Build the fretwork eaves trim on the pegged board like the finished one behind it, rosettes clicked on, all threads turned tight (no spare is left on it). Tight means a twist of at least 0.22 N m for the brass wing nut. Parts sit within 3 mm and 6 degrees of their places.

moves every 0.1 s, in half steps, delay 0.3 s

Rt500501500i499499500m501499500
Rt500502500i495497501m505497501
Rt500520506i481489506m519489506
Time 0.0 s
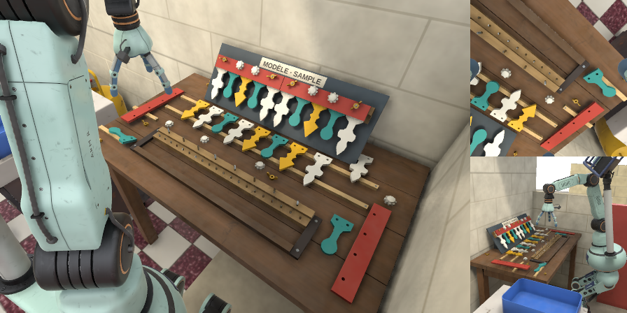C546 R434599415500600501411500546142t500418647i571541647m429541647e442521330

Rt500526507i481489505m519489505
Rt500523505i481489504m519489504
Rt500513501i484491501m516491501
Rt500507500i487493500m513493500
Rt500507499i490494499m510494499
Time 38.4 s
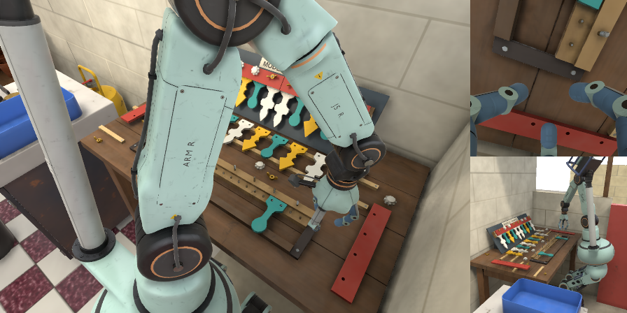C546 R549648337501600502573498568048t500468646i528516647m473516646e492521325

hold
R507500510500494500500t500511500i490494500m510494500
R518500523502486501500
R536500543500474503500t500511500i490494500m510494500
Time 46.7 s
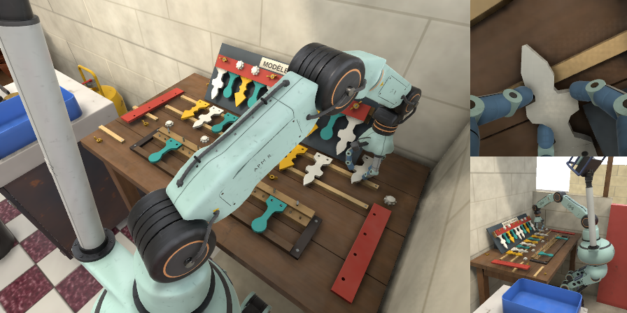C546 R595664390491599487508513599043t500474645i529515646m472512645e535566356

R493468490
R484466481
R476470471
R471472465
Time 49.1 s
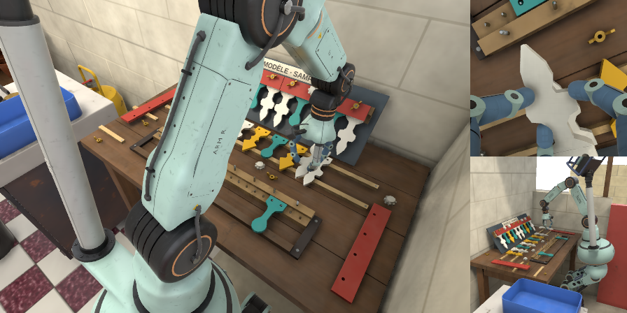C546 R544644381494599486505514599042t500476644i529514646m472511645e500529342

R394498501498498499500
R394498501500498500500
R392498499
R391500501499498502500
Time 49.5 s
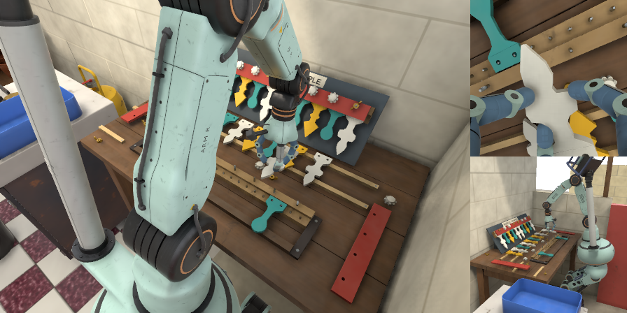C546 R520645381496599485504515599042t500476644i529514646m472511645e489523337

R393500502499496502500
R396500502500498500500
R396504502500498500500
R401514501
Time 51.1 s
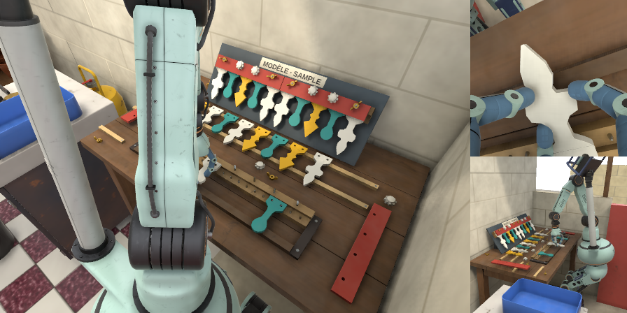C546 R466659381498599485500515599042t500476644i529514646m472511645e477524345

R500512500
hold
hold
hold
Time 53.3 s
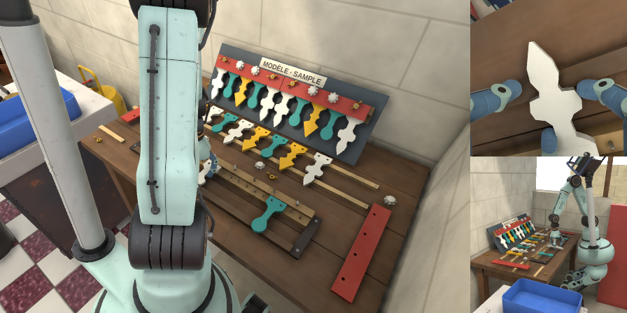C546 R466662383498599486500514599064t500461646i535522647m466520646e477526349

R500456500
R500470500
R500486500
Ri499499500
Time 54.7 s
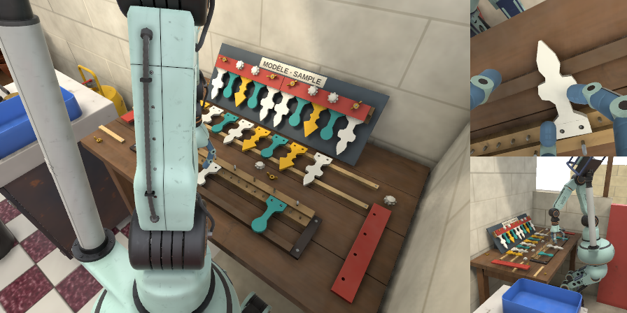C546 R466651383498599486500514599064t500438647i525515647m475514646e477522338

Rt500492499
Rt500493499
Rt500493499
Rt500493498
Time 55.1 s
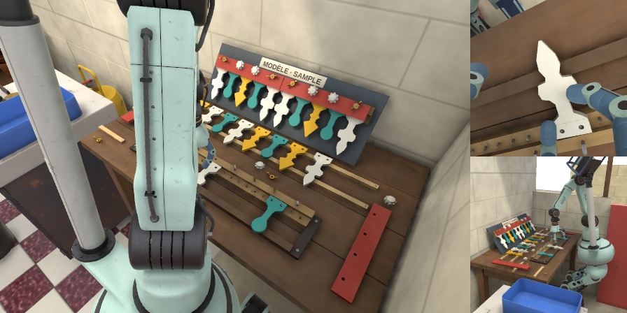C546 R466651383498599486500514599072t500426647i525515647m475514646e477522338

R500500503500502500500t500492498
R509500511501506498500t500492497
R524500525501510498500t500492497
R545500547503516500500t500494497
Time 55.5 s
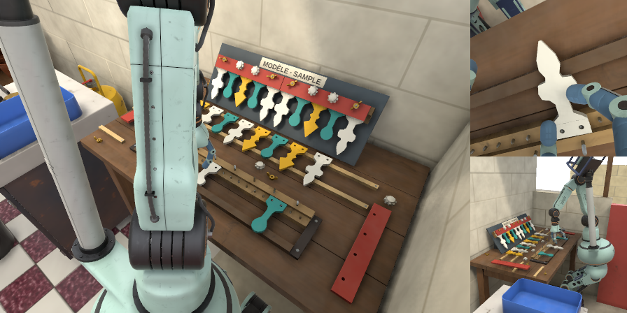C546 R466651383498599486500514599078t500416645i525515647m475514646e477522338

R566500569503524500500
R578500583503530500500
R585502590502534497500
R590502594502534497500
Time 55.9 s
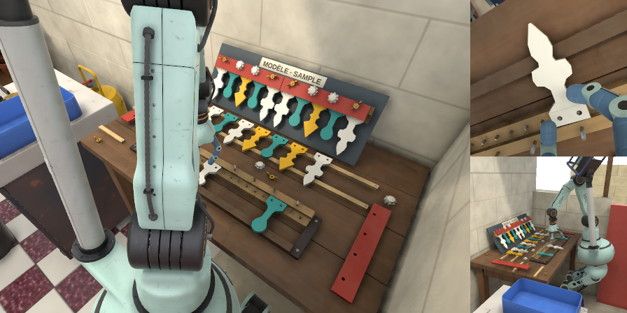C546 R471651389497599487508513599085t500406641i525514647m475514646e478523341

R589500593504534498500
R590500594505534496500
R587502591503532495500
R575506578502528497500
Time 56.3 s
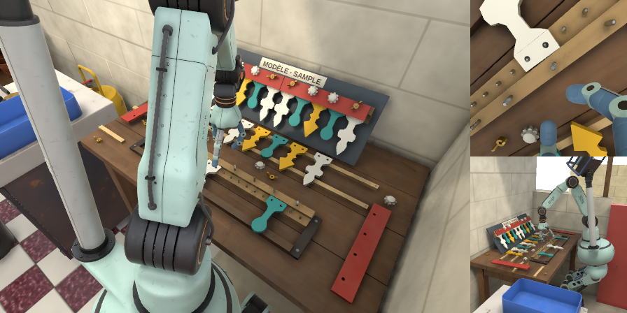C546 R489651408495599489531512594086t500405641i525514647m475514646e484529353

R559512562502522497500
R537520538502514497500
R513526516502506497500
R504518505
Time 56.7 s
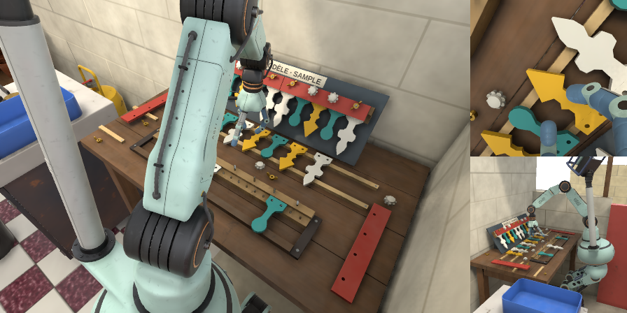C546 R508651427494599492553510584086t500405641i525514647m475514646e492539364

hold
hold
hold
hold
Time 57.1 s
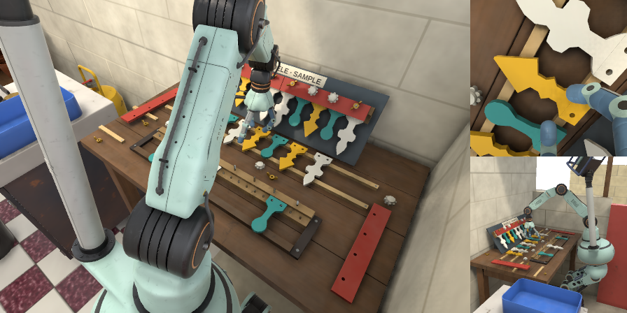C546 R513655432495600493559508580086t500405641i525514647m475514646e494544369

R498518499502502501500
R498536496502504501500
R498542496500504500500
R498536499
R498522499
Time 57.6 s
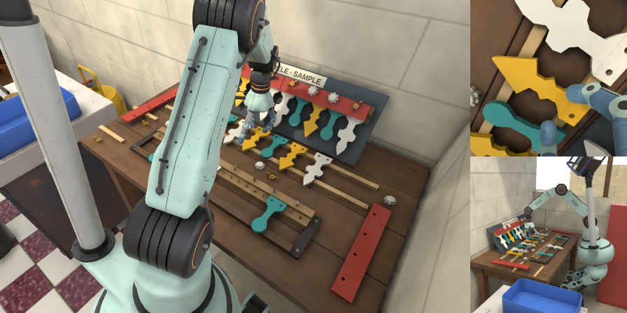C546 R513657432495600494559508580086t500405641i525514647m475514646e495545369

R500508500
hold
hold
Ri492495500m509495500
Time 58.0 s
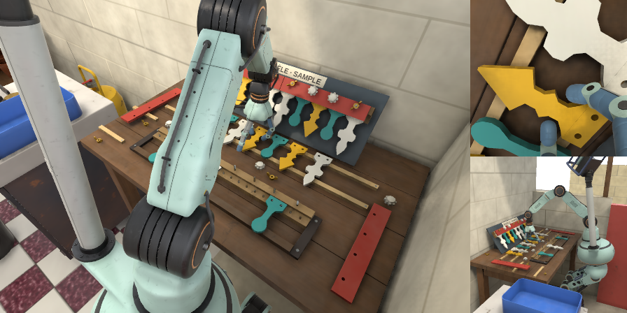C546 R513664432495600494560508579086t500405641i525514647m475514646e496548372

Ri492495502m508496502
Ri492495501m508496501
Ri490494499m509495499
hold
Ri488494496m511494497
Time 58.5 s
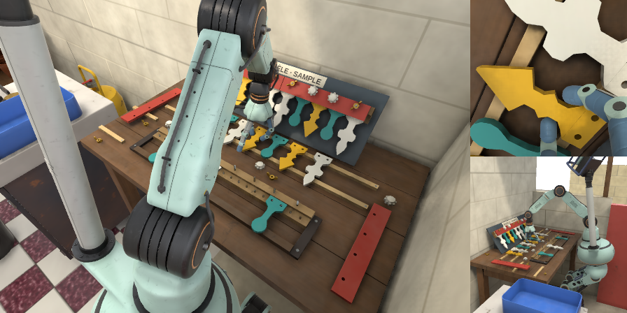C546 R513664432495600494560508579078t500405641i520512648m481511647e496548372

Ri486495495m512495497
Rm514496496
Rm517498494
Rm521499491
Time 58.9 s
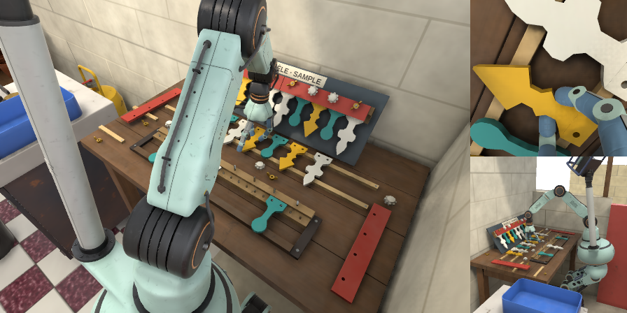C546 R513664432495600494560508579070t500405641i515506648m484506648e496548372

Rm523500490
hold
R500498500
R500484500
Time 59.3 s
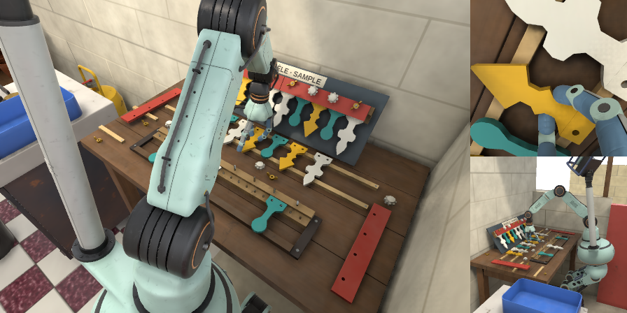C546 R513664432495600494560508579069t500405641i517504649m486506649e496548372

R500466500
R496440499
R486424495
R462434485
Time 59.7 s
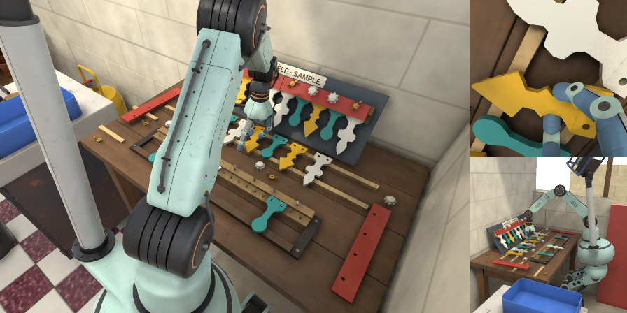C546 R513662432495600494560508579070t500405641i519503649m489510648e495547371

R434454475
R417478468
R407492465
R403498463
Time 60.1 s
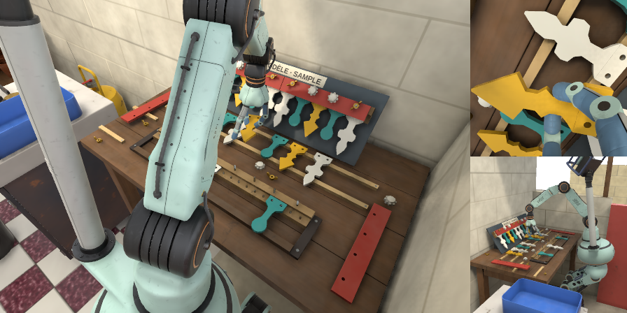C546 R507648429495600494561508579070t500405641i519502649m490511648e492539364

R403500463
R403500463500500503500
R403500463
R402500462
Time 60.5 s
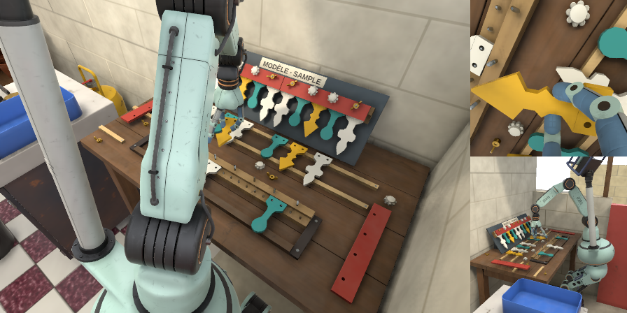C546 R486646422496600494561507579070t500405641i519502649m490511648e484532357

R403500463
R406502463
R410510465
R428534473
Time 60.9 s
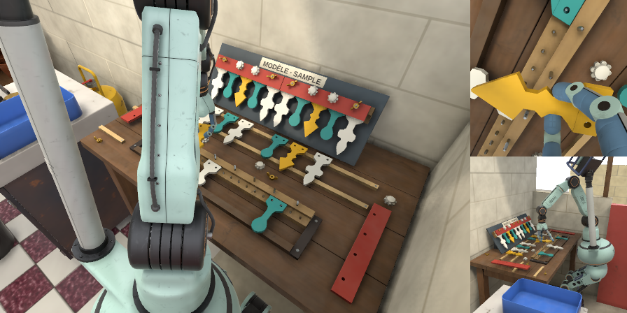C546 R465646414495600495560507579070t500405641i519502649m490511648e477528352

R453554484
R477554491
R492542497
R500520500
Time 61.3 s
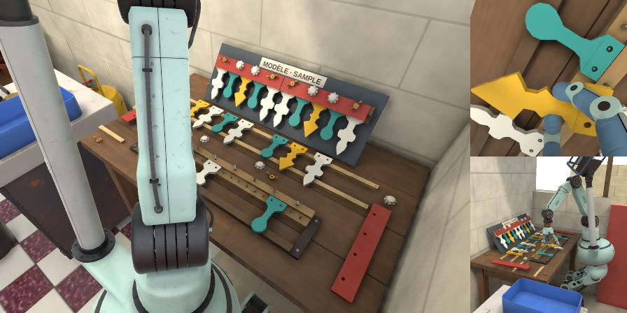C546 R446653407495600494561508579071t500405641i519502649m490511648e470528354

R503506500
hold
R500500500
hold
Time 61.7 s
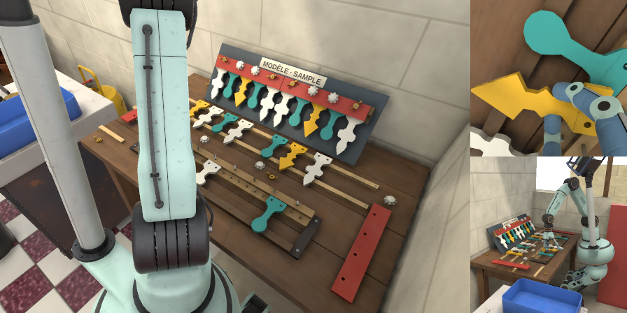C546 R445658406494600494560508579071t500405641i519502649m490511648e469531357

hold
R500500500500512500500
R501500498500524500500
R504500498499532502500
R504498498499536502500
R503498500499534502500
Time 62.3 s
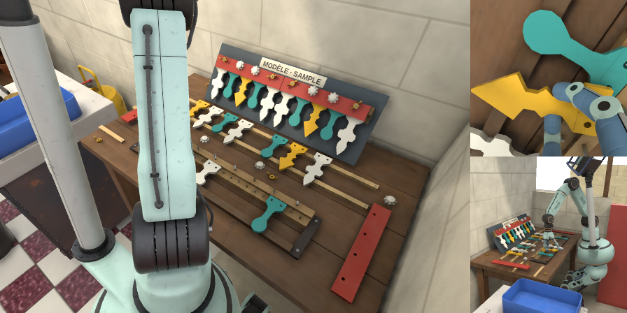C546 R445659406494600495563508577071t500405641i519502649m490511648e469531357

R501500498499528502500
R501500498500516500500
hold
hold
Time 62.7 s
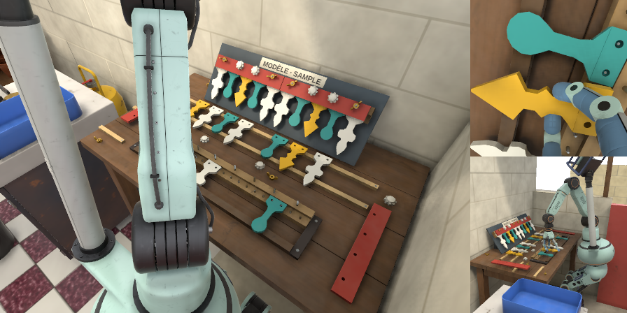C546 R446658406491600496580509559071t500405641i519502649m490511648e470530356

R500500500500500500500
R500502500
R503510502
R504518505500502500500
R502520504
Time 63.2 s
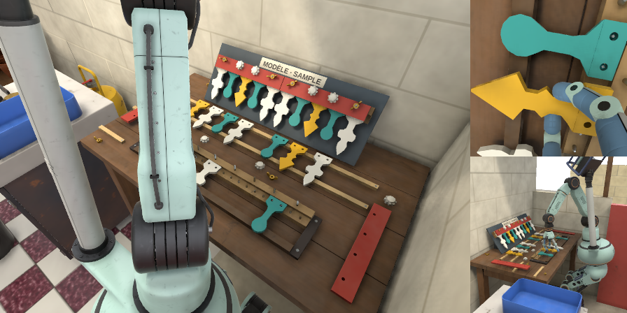C546 R446658406491600496584510553071t500405641i519502649m490511648e470530356

R500520500
R500510500
R500502500
hold
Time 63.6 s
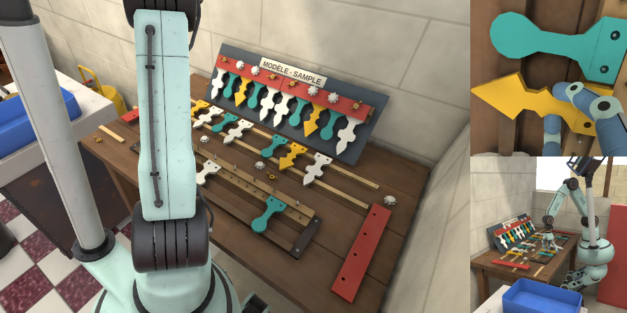C546 R447662406491600496585510552071t500405641i519502649m490511648e470531359

hold
Ri510506501m491505500
Ri508505499m492504499
Ri508505499m492504499
Ri509505499m491505500
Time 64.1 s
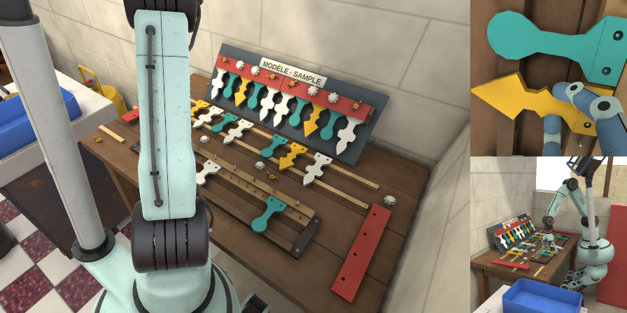C546 R446663406491600496585510552070t500405641i519502649m490511648e470532360

Ri508506501m495503501
Ri505505503m498501502
Ri497501503m501500501
Ri491499502
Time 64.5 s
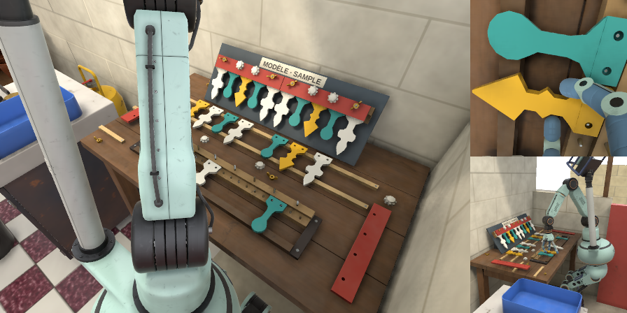C546 R446663406491600496585510552083t500405641i528507648m481516647e470532360

Ri490499502
Ri487498500
Ri487498497
Ri491499496
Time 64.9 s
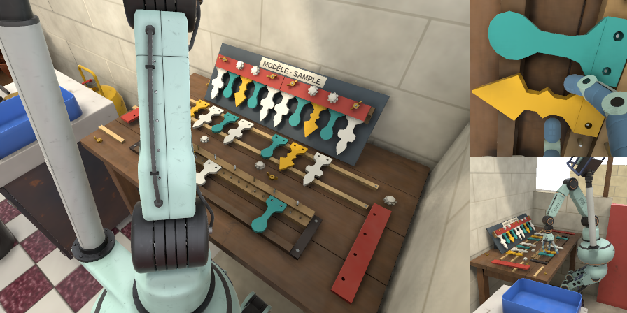C546 R446663406491600497585510552086t500405641i530508651m479517649e470532359

Ri501504498
R500490500i507506499
R500476500i508505499
R502458501i511505500
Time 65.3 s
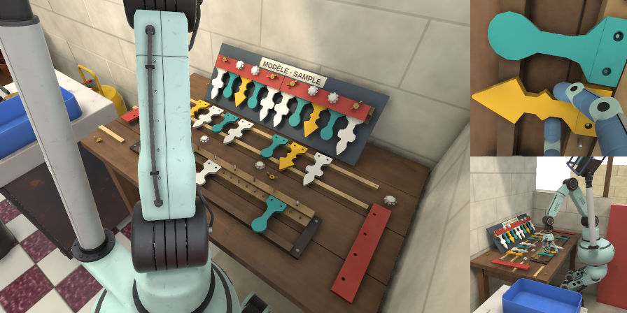C546 R446663406491600496585510552078t500405641i518503649m479517649e470532360

R502448501i506503501m499499500
R500456500i500504500m498498499
R500470500i497503499m497498498
R500486500i496503499
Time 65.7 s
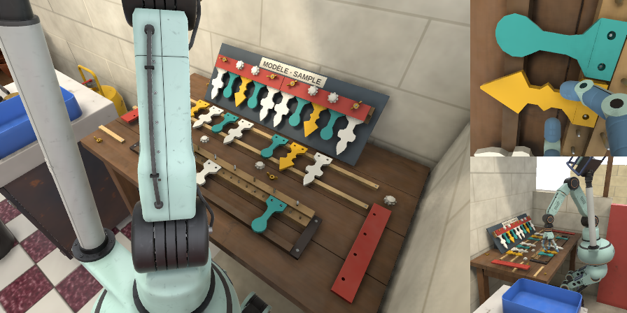C546 R447658406491600497585509552084t500405641i526508648m479517649e471530356

Ri498502499m498499499
hold
R500500500i500501499
Rt500501501m499500500
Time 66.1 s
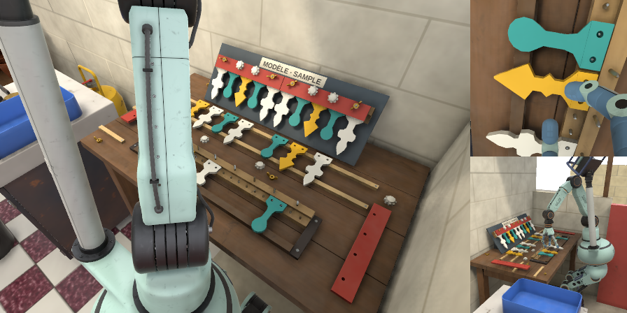C546 R447651406491600497585509552085t500405641i526512648m477515647e471527351

Rt500499500
Rt500499500
Rt500501500
Rt500503501
Rt500502500
Rt500499499
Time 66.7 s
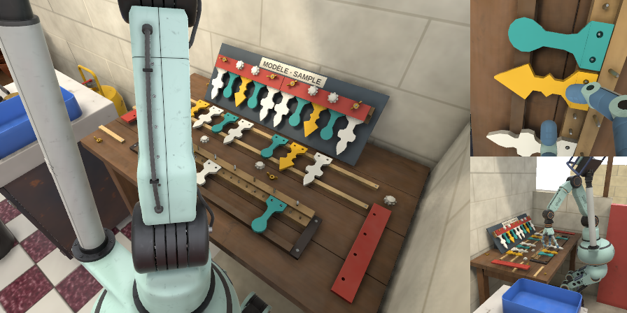C546 R447651406491600496585510552086t500404641i525514646m476514647e471527351

Rt500498499
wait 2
R505500513500498500500
R511500530500494500500
R519500556500490500500
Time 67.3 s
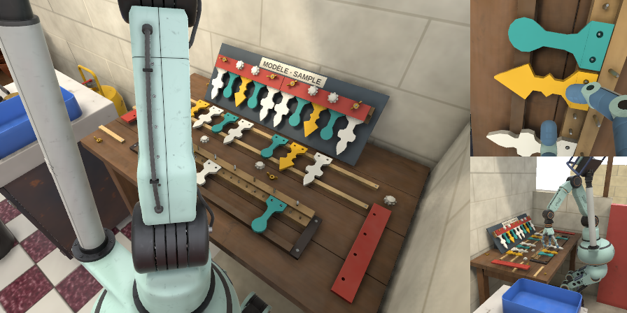C546 R447651406491600496585510552086t500405640i525514646m476514647e471527351

R528502581500486500500
R536502602500482500500
R540502612500480500500
R541502615501480498500
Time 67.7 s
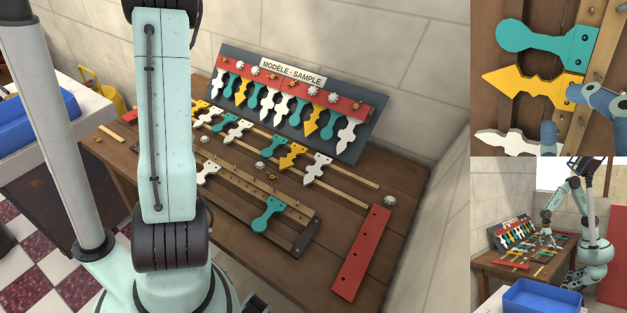C546 R449651413491600496583510556086t500405640i525514646m476514647e472529355

R541502615501480498500
R540500612501480498500
R538502608501480498500
R533508592503482500500
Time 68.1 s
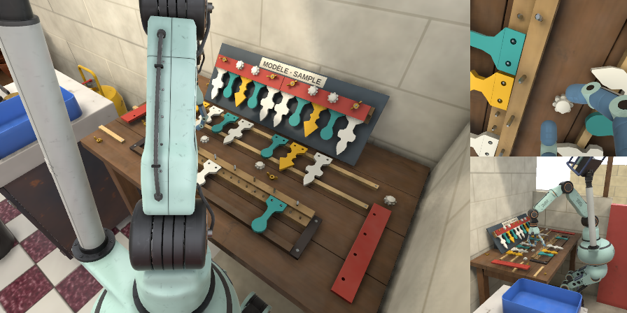C546 R458651436492599494574510567086t500405640i525514646m476514647e473540370

R528514574503486500500
R516520543
R506524519501498498500
R501514506
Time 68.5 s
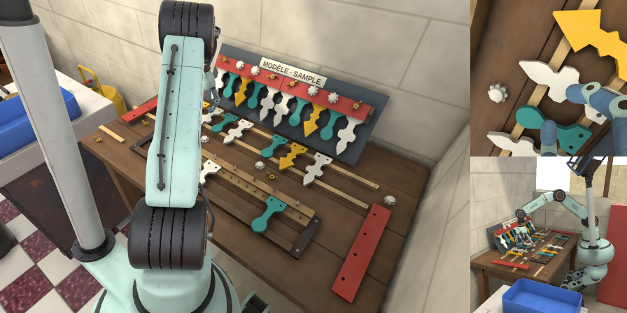C546 R466651459493599492563510577086t500405640i525514646m475514647e474557384

hold
hold
R500500500
hold
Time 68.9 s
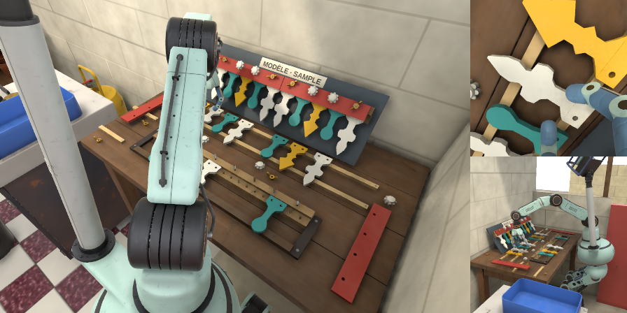C546 R468655466494600492560509579086t500405640i525514646m475514647e474564389

R500510500503500500500
R503528500
R503538500503500500500
R503540500501500498500
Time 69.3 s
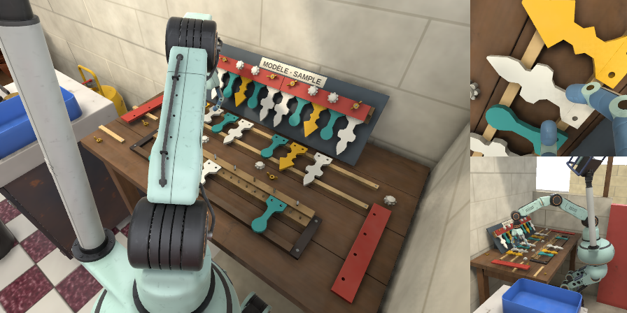C546 R468656466494600493560509579086t500405640i525514646m476514647e474564389

R500528500
R500512500
hold
hold
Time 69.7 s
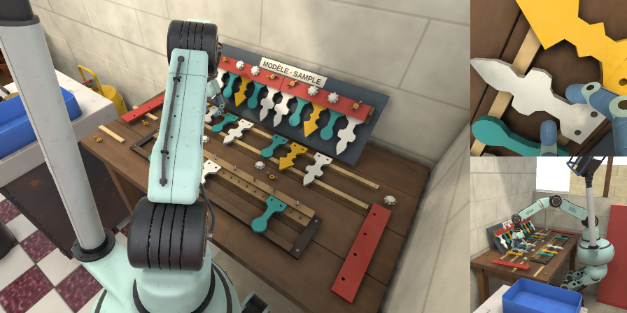C546 R469663465495600494560507579086t500405640i525514646m475514647e474566390

hold
Ri492496502m508495502
hold
Ri491495501m509495500
Ri490494498m510494498
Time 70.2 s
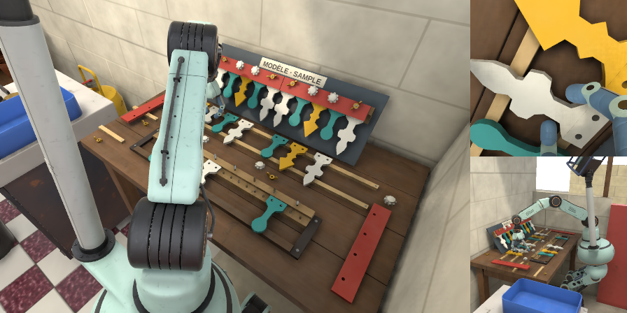C546 R469664465495600495560507579085t500405640i525514647m476514647e474567390

Ri491495498m509495498
Ri487494496m513493496
Ri487496496m513495496
Rm513497496
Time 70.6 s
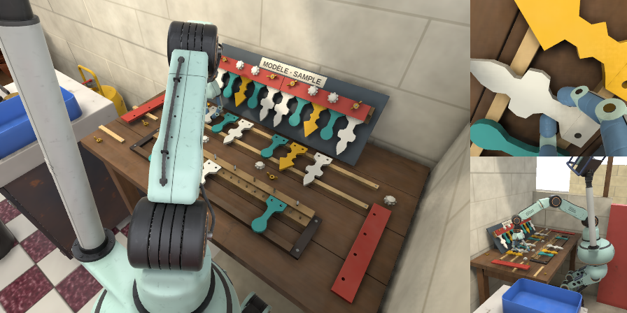C546 R469664465495600495560507579072t500405640i517508649m483508649e474567390

Rm512499496
hold
hold
R500486500
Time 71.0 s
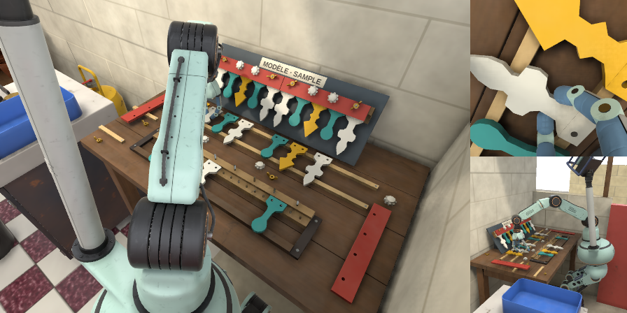C546 R469664465495600495560507579070t500405640i516506649m484505649e474567390

R500466500
R500440500
R497424498
R483434486
R466454471
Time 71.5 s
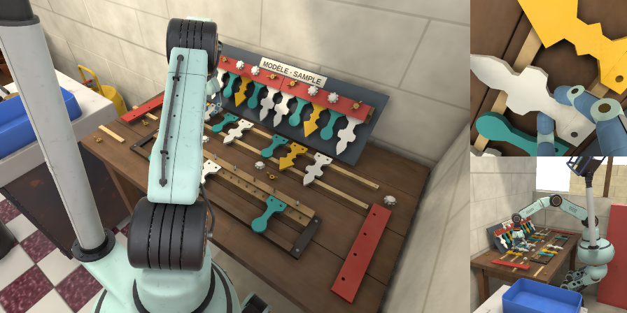C546 R469659465495600494560507579070t500405640i516506649m484505649e474565389

R445476453
R430492440
R421498432
R422500430
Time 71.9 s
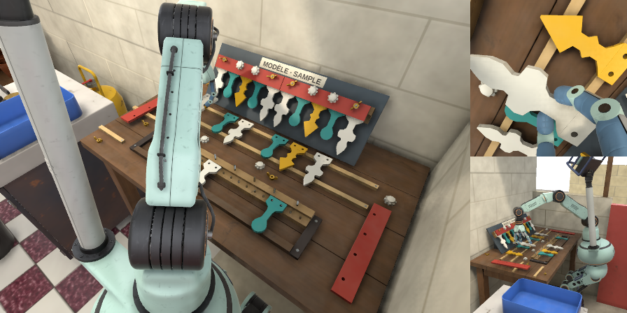C546 R462646459495600495561507579070t500405640i516506649m484505649e472554382

R424500431
R421500432
R421500432
R423500433
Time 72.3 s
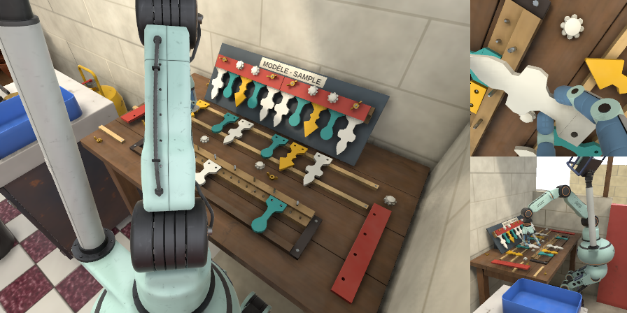C546 R447646446496600495561507579070t500405640i516506649m484505649e467546375

R428504436
R439512444
R459534464
R480554483
